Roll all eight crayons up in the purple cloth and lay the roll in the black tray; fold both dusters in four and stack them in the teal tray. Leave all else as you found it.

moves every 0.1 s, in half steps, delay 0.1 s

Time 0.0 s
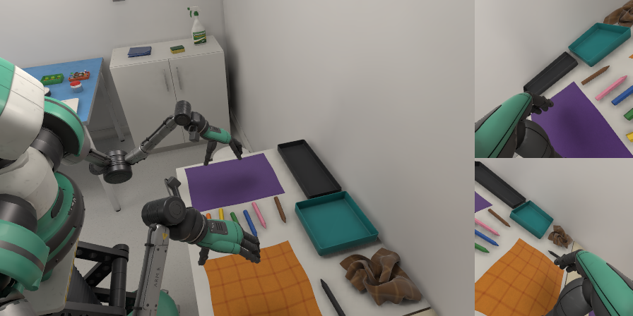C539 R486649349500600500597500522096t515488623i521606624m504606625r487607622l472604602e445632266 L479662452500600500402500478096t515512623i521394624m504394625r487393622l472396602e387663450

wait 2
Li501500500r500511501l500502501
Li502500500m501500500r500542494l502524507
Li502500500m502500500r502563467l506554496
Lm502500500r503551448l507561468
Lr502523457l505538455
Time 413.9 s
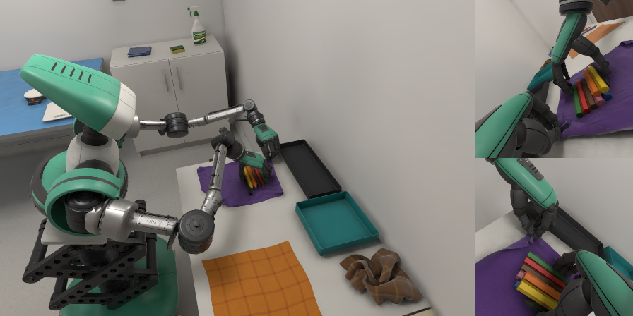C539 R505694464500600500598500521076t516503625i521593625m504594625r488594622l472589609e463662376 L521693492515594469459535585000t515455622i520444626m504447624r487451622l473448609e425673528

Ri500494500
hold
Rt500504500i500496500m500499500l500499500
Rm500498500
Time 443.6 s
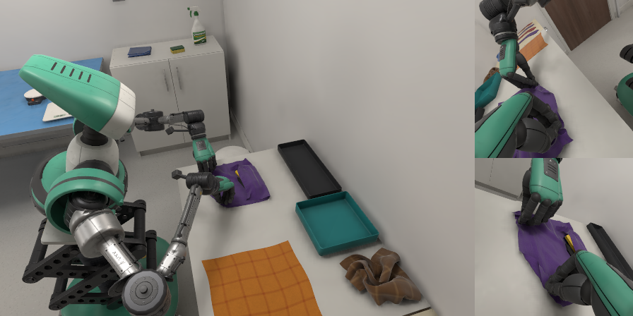C539 R473695436501600502545498589000t513548624i521550625m503549626r488547622l472549609e441661333 L455696475500600499470501595000t515449619i521445625m504449623r487449622l473447610e394681551

R496480493 L500482502
R496480493 L500482502
R497484495 L499484504
R499490498 L500490502
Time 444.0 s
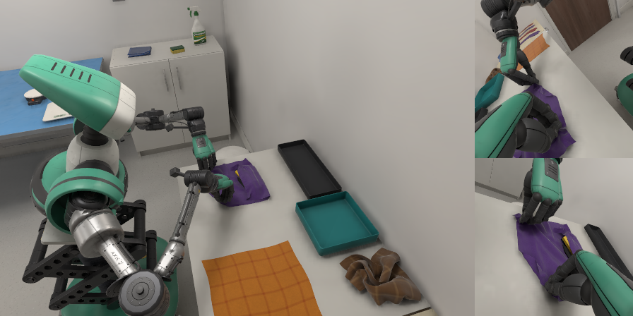C539 R473692434501600502545498589000t513548624i521550626m503549626r488547622l472549609e440659332 L455692476500600499470501595000t515448619i521445625m504449623r487449622l473447610e395679551

Rt502495501i499500500m501502500r500503500l500504500
hold
Rt502496500
Ri500499500m500501500
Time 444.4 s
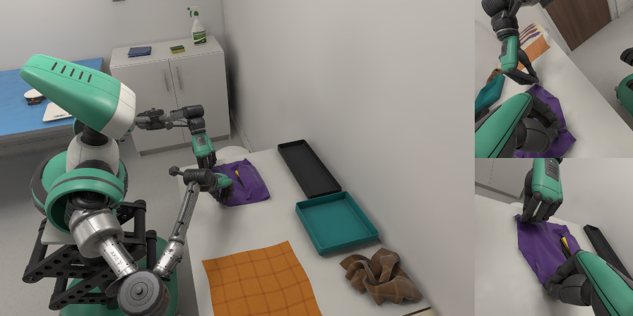C539 R473690434501600502545498589000t513546625i521552626m504550626r488549622l472551609e440659331 L455691476500600499470501595000t515448619i521445625m504449623r487449622l473447610e395679552

Rt501500499i501499499
Rm499501500
Rt501501499
hold
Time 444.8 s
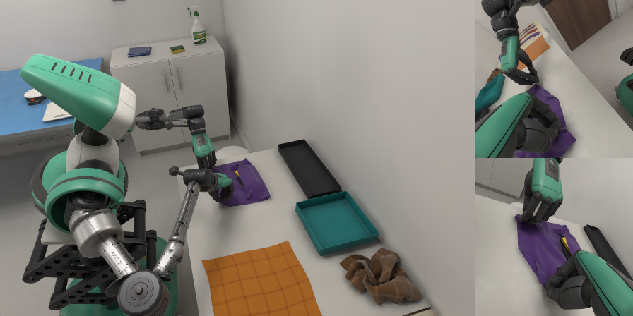C539 R473690434501600502545498589000t513542624i521549625m504551626r488550622l472553609e440659331 L455691476500600499470501595000t515448619i521445625m504449623r487449622l473447610e395679552

hold
hold
Rm501499499
hold
hold
Rt502503499m500499500
hold
hold
Rt501503499i501503501
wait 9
Ri500501500
hold
hold
hold
hold
hold
hold
R504500509500512500500t501502499i501504501r500501500
